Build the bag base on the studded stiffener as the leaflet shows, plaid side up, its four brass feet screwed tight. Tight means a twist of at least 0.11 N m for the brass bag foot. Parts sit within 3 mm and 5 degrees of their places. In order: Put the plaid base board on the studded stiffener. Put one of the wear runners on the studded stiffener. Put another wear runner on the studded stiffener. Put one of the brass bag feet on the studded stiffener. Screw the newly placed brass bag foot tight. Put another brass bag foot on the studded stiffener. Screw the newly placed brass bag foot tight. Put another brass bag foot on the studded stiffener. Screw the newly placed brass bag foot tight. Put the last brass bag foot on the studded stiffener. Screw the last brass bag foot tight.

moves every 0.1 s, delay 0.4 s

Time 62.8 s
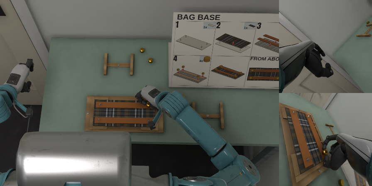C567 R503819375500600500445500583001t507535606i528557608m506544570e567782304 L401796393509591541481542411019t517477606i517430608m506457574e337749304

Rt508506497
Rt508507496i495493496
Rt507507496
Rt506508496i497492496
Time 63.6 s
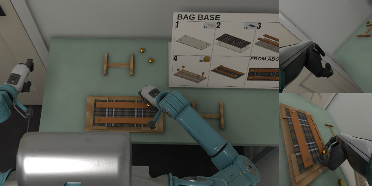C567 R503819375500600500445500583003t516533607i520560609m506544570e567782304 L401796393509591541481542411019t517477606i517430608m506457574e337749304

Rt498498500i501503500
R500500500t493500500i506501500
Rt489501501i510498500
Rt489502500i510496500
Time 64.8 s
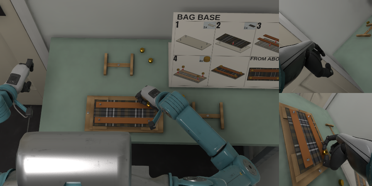C567 R503819375500600500445500583000t508535606i527557608m506544570e567782304 L401796393509591541481542411019t517477606i517430608m506457574e337749304

Ri495493495
Rt508507496
Ri497492496
Rt506508496i499492496
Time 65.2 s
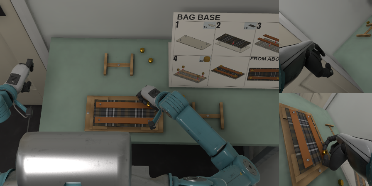C567 R503819375500600500445500583001t510534607i525558609m506544570e567782304 L401796393509591541481542411019t517477606i517430608m506457574e337749304

hold
Rt502499499i499502499
Rt502497499i499504499
Rt500497499
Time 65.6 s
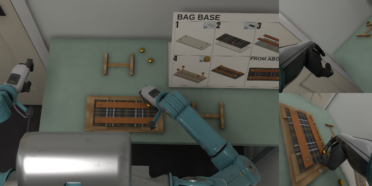C567 R504819375500600500445500583004t516533607i520560609m506544570e567782304 L401796393509591541481542411019t517477606i517430608m506457574e337749304

Rt496499500i504502500
Rt491501500i509499500
Rt488502500i510496500
Rt491503500i507495500
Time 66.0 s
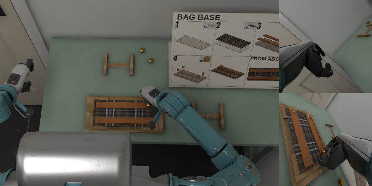C567 R503819375500600500445500583006t519531607i518562609m506544570e567782304 L401796393509591541481542411019t517477606i517430608m506457574e337749304

Rt497505500i501494499
Rt504508499i497492498
Rt507510498i495491497
Rt507506498
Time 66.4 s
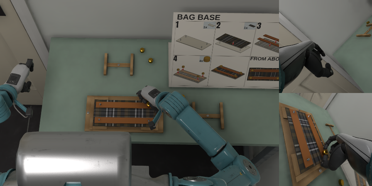C567 R503820375500600500445500583007t510531606i526562609m506544570e567782304 L401796393509591541481542411019t517477606i517430608m506457574e337749304

hold
Rt507505497i495493496
Rt507506497
Rt508506496i495494495
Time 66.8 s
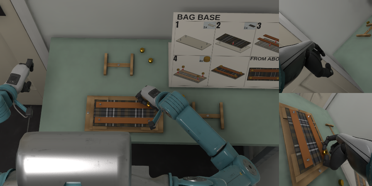C567 R503819375500600500445500583000t508535607i527557609m506544570e567782304 L401796393509591541481542411019t517477606i517430608m506457574e337749304

Rt508507496i495493495
Rt508507496
Ri497492496
Rt505508496
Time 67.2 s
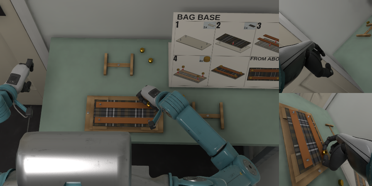C567 R503819375500600500445500583002t511534607i525558610m506544570e567782304 L401796393509591541481542411019t517477606i517430608m506457574e337749304

Rt502499499i499500499
Rt501498499i499504499
Rt500497499
Rt497498500i502503500
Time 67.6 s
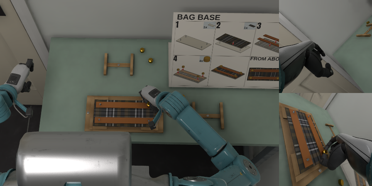C567 R503819375500600500445500583004t517533607i519560609m506544570e567782304 L401796393509591541481542411019t517477606i517430608m506457574e337749304

Rt493500500i507500500
Rt489502500i510497500
Rt489503500i509496500
Rt495504500i504495499
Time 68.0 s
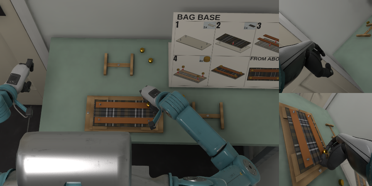C567 R503820375500600500444500583008t519531606i518563608m506544570e567782304 L401796393509591541481542411019t517477606i517430608m506457574e337749304

Rt501507499i498493498
Rt506509498i495490497
Rt507507498i495492497
hold
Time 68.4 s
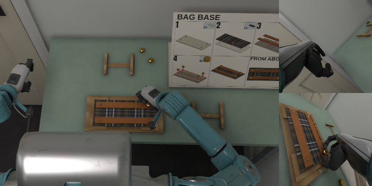C567 R503819375500600500445500583006t508531606i528561609m506544570e567782304 L401796393509591541481542411019t517477606i517430608m506457574e337749304

Rt507505498
Rt507505497i495493496
Rt508506497
Ri495493496
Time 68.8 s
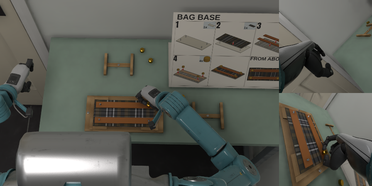C567 R503819375500600500445500583000t508536607i527557609m506544570e567782304 L401796393509591541481542411019t517477606i517430608m506457574e337749304

Rt508507496
Ri497492495
Rt506507496i498492496
Rt503499499i498500499
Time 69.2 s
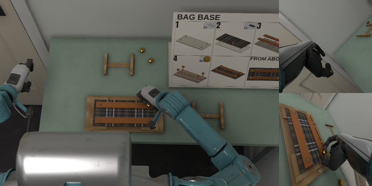C567 R503819375500600500445500583002t512534607i524559609m506544570e567782304 L401796393509591541481542411019t517477606i517430608m506457574e337749304

Rt502498499i499502499
Rt502497500i500504500
Rt500498500i501503500
Rt495499500i505501500
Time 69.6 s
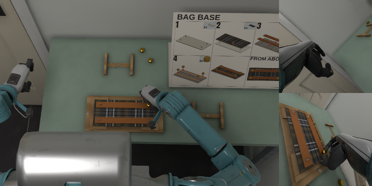C567 R504819375500600500445500583004t517533607i519560609m506544570e567782304 L401796393509591541481542411019t517477606i517430608m506457574e337749304

Rt490501500i509498499
Rt488502500i510496499
Rt492503500i506495500
Rt499506499i500494499
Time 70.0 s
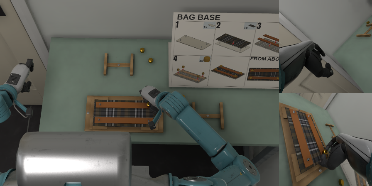C567 R503820375500600500445500583008t519530607i518564609m506544570e567782304 L401796393509591541481542411019t517477606i517430608m506457574e337749304

Rt505509498i496491497
Rt506509498i494491497
Rt506506499
Rt507505498
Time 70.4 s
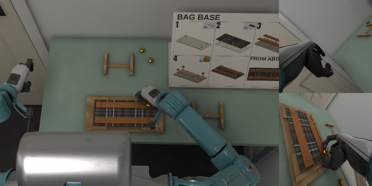C567 R503819375500600500445500583005t507532606i529560608m506544570e567782304 L401796393509591541481542411019t517477606i517430608m506457574e337749304

Ri496493496
Rt508506496i496493495
Ri496493495
Rt508507496i496493495
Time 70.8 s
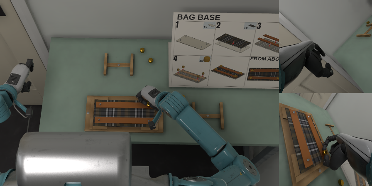C567 R503819375500600500444500583000t508535607i526558609m506544570e567782304 L401796393509591541481542411019t517477606i517430608m506457574e337749304

Ri496492495
Rt506508496
R500501500i500492496
Rt502499500i500501500
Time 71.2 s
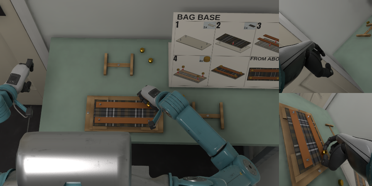C567 R503819375500600500445500583003t513533607i523559610m506544570e567782304 L401796393509591541481542411019t517477606i517430608m506457574e337749304

Rt501497500i499504500
Rt500497500i499504499
Rt496498500i503502499
Rt492500500i508499500
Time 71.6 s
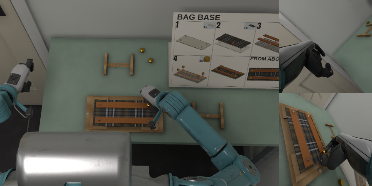C567 R504819375500600500445500583004t518533607i518560609m506544570e567782304 L401796393509591541481542411019t517477606i517430608m506457574e337749304

Rt489502500i511497500
Rt490503500i508496500
Rt496504500i503494499
Rt502507499i497492498
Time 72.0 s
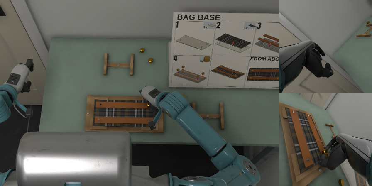C567 R503820375500600500444500583009t518530607i518564609m506544570e567782304 L401796393509591541481542411019t517477606i517430608m506457574e337749304

Rt506510498i494490497
Rt507507498
Ri496494497
Rt507505497
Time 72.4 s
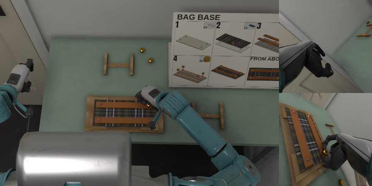C567 R503820375500600500445500583004t506533607i529559609m506544570e567782304 L401796393509591541481542411019t517477606i517430608m506457574e337749304

R500501500t507506496i496494495
Rt507506496i495494495
Rt507507496
Rt507507496i496493496
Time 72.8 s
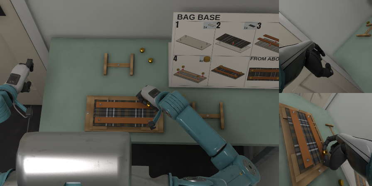C567 R503819375500600500445500583000t509535608i526557610m506544570e567782304 L401796393509591541481542411019t517477606i517430608m506457574e337749304

Rt507507496
hold
Rt503499499i499500499
Rt502498499i499503499
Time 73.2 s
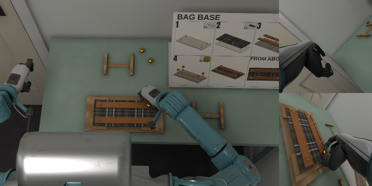C567 R503820375500600500445500583003t513534607i522560609m506544570e567782304 L401796393509591541481542411019t517477606i517430608m506457574e337749304

Rt501497499i499504499
Rt499498500i501503500
Rt494499500i506501500
Rt489501500i509498500
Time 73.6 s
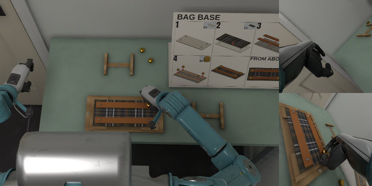C567 R504820375500600500445500583004t518532607i519560609m506544570e567782304 L401796393509591541481542411019t517477606i517430608m506457574e337749304

Rt489503500i510496500
Rt493504500i505495500
Rt500506500i499493499
Rt505509498i495490497
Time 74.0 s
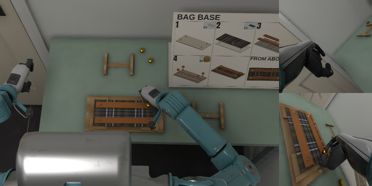C567 R503820375500600500445500583009t517530606i520564609m506544570e567782304 L401796393509591541481542411019t517477606i517430608m506457574e337749304

Rt506509498i495491497
Rt507506498i496493497
hold
Rt507505497i495493496
